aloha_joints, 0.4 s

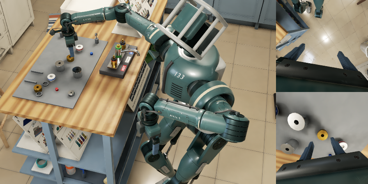R joints 84 79 -90 62 -88 84 -9, 409 -633 72, 0 1 -100, -14 -99 -1, 57. L joints -26 128 45 123 125 -82 53, 344 236 257, 0 0 -100, 0 100 0, 110. Torso joints 405. Base. Camera 768 1090 1485, -29 -64 -71, -91 41 0
[-0.455, 2.226, 0.789, 2.144, 2.178, -1.436, 0.930, 1.00, 1.465, 1.375, -1.575, 1.083, -1.533, 1.471, -0.153, 0.51, 0.405, 0.000, 0.000, 0.000]

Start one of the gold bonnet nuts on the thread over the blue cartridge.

[-0.456, 2.226, 0.789, 2.144, 2.178, -1.437, 0.930, 1.00, 1.447, 1.332, -1.578, 1.014, -1.527, 1.444, -0.211, 0.51, 0.405, 0.000, 0.000, 0.000]
